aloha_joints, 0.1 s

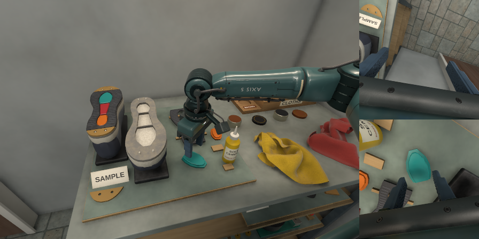R joints 93 47 -98 107 -89 84 -154, 443 -193 74, 0 1 -100, -56 83 0, 50. L joints -35 135 47 93 126 -90 34, 451 283 292, 0 0 -100, 0 100 0, 110. Torso joints 378. Base. Head -19 38. Camera 111 -29 469, 74 -26 -62, -33 -94 0
[-0.603, 2.362, 0.821, 1.622, 2.197, -1.578, 0.589, 1.00, 1.630, 0.818, -1.715, 1.867, -1.559, 1.458, -2.687, 0.45, 0.378, 0.000, 0.000, 0.000, -0.340, 0.664]

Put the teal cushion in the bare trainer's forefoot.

[-0.603, 2.362, 0.821, 1.622, 2.197, -1.578, 0.590, 1.00, 1.612, 0.817, -1.722, 1.853, -1.574, 1.442, -2.724, 0.45, 0.379, 0.000, 0.000, 0.000, -0.339, 0.664]
